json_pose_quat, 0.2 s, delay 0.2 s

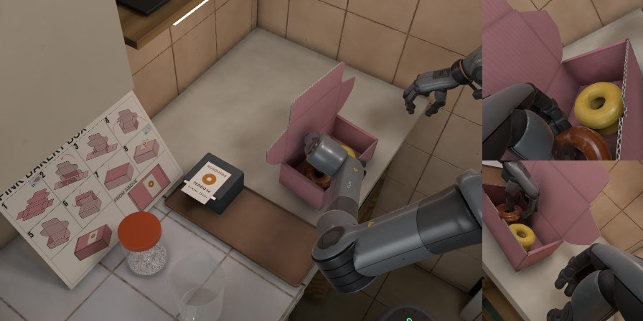R 436 -198 1049, 0 1 -100, 87 49 1, 28, tips 17 24 124, 25 69 124, 6 68 125, -13 40 67. L 533 75 951, 8 -8 -99, -75 65 -11, 17, tips 17 -29 123, 25 -62 124, 6 -63 124, -13 -40 65. Base. Camera 31 783 1995, 48 -41 -78, -65 -76 1
{"right": {"position": [0.436, -0.198, 1.049], "rotation": [0.002, -0.504, -0.863, -0.005], "gripper": 0.028, "thumb": [0.017, 0.024, 0.124], "index": [0.025, 0.069, 0.124], "middle": [0.006, 0.068, 0.125], "ring": [-0.013, 0.040, 0.067]}, "left": {"position": [0.533, 0.075, 0.951], "rotation": [0.018, -0.417, 0.907, -0.055], "gripper": 0.017, "thumb": [0.017, -0.029, 0.123], "index": [0.025, -0.062, 0.124], "middle": [0.006, -0.063, 0.124], "ring": [-0.013, -0.040, 0.065]}, "base": [0.000, 0.000, 0.000]}

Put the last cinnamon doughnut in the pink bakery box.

{"right": {"gripper": 0.027, "thumb": [0.017, 0.024, 0.123], "index": [0.026, 0.069, 0.124], "middle": [0.006, 0.068, 0.124]}, "left": {"position": [0.538, 0.071, 0.934], "rotation": [0.019, -0.417, 0.907, -0.055], "gripper": 0.015, "thumb": [0.017, -0.030, 0.123], "index": [0.024, -0.062, 0.125]}}
